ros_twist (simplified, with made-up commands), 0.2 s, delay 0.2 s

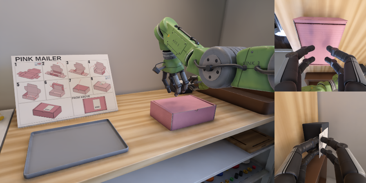R 857 -228 77, 94 6 -34, 34 2 94, 0, tips 19 -7 147, 18 8 147, -18 7 147, -18 -9 147. L 592 90 141, 3 -29 -96, 100 5 1, 30, tips 19 24 146, 18 -23 146, -18 -23 147, -18 21 147. Base. Camera 7 548 353, 87 -40 -29, -41 -91 3

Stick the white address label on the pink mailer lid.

right_twist: {linear: {x: -0.016, y: -0.003, z: 0.059}, angular: {x: 0.00, y: 0.00, z: 0.00}}
right_gripper: {position: 0.000}
right_thumb: {thumb_x: 0.000, thumb_y: 0.039, thumb_z: -0.027}
right_index: {index_x: 0.000, index_y: -0.057, index_z: -0.041}
right_middle: {middle_x: 0.000, middle_y: -0.062, middle_z: -0.034}
right_ring: {ring_x: 0.000, ring_y: 0.060, ring_z: -0.032}
left_twist: {linear: {x: 0.056, y: 0.047, z: 0.031}, angular: {x: -0.31, y: -0.01, z: -0.01}}
left_gripper: {position: 0.015}
left_thumb: {thumb_x: 0.000, thumb_y: -0.016, thumb_z: 0.000}
left_index: {index_x: 0.000, index_y: 0.015, index_z: 0.000}
left_middle: {middle_x: 0.000, middle_y: 0.015, middle_z: 0.000}
left_ring: {ring_x: 0.000, ring_y: -0.015, ring_z: 0.000}
cmd_vel: {linear: {x: 0.000, y: 0.000}, angular: {z: 0.00}}
